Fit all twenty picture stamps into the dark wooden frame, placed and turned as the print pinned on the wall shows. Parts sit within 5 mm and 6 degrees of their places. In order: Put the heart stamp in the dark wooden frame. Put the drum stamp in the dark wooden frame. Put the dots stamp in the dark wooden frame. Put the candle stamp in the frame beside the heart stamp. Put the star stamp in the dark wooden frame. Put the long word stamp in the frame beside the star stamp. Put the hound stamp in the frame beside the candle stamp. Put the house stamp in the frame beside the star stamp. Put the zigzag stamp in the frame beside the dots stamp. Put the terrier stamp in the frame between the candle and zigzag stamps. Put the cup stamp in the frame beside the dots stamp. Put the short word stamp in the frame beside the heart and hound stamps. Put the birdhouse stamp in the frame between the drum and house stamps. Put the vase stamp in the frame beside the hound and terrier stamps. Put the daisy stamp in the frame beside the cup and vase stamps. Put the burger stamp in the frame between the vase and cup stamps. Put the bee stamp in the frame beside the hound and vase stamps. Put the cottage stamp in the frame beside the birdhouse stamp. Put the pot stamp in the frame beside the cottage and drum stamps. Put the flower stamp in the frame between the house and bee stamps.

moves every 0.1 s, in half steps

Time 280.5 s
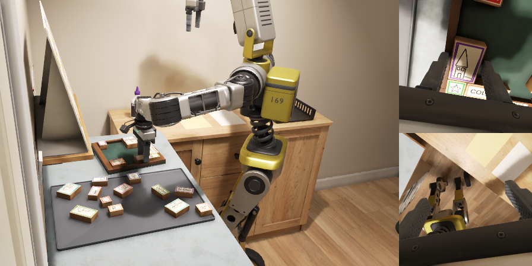C525 R501582696500600500532500595110e566553713 L461686576500600500452500588049e484609511

L500486500
L500474498
L497470487
L492472472500500500494
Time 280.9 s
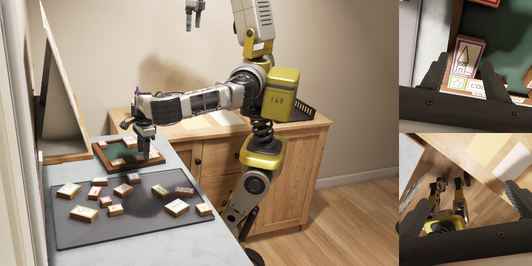C525 R501582696500600500532500595110e566553713 L461681575500600500452500588049e485608509

L484478441
L476486411
L471494389500498500500
L467500378
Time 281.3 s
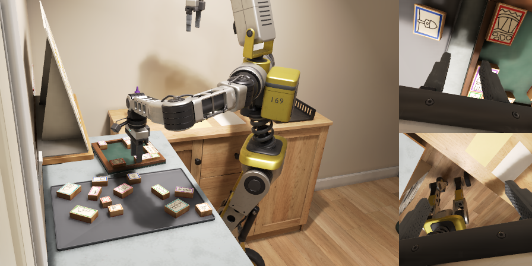C525 R501582696500600500532500595110e566553713 L456678557500600500451500587043e496607499

L465502376
L465502376500498500500
L466506374
L465510376
